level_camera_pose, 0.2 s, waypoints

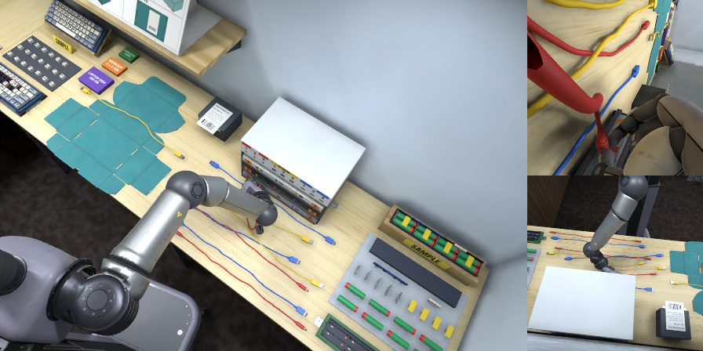R 36 1105 516, 37 71 60, -85 0 53, 2, tips 15 27 91, 16 44 92, 5 38 52, -9 37 47. Base. Camera 1130, 5 89 45, 100 -5 0
R509776379537571560415500553002t500500500i500500500m500500500r500500500 B500500500

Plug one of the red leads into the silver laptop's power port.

R510777380536571561414500550000t503523484i505478481r500499500
